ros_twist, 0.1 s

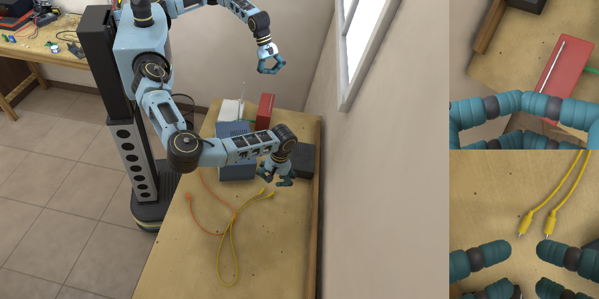R 470 -437 84, 2 -5 -100, -84 54 -5, 18, tips 19 -17 109, 19 17 109, -19 17 109, -19 -17 109. L 544 6 219, 30 -42 -85, -95 -11 -28, 0, tips 19 3 108, 19 -6 109, -19 -5 107, -19 4 107. Base. Camera 213 -986 946, 8 64 -77, 99 -11 2

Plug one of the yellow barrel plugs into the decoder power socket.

right_twist: {linear: {x: -0.037, y: -0.041, z: -0.077}, angular: {x: -0.12, y: 0.26, z: -0.93}}
right_gripper: {position: 0.018}
right_thumb: {thumb_x: 0.000, thumb_y: 0.000, thumb_z: 0.000}
right_index: {index_x: 0.000, index_y: 0.000, index_z: 0.000}
right_middle: {middle_x: 0.000, middle_y: 0.000, middle_z: 0.000}
right_ring: {ring_x: 0.000, ring_y: 0.000, ring_z: 0.000}
left_twist: {linear: {x: 0.000, y: 0.000, z: 0.000}, angular: {x: 0.00, y: 0.00, z: 0.00}}
left_gripper: {position: 0.000}
left_thumb: {thumb_x: 0.000, thumb_y: 0.000, thumb_z: 0.000}
left_index: {index_x: 0.000, index_y: 0.000, index_z: 0.000}
left_middle: {middle_x: 0.000, middle_y: 0.000, middle_z: 0.000}
left_ring: {ring_x: 0.000, ring_y: 0.000, ring_z: 0.000}
cmd_vel: {linear: {x: 0.000, y: 0.000}, angular: {z: 0.00}}
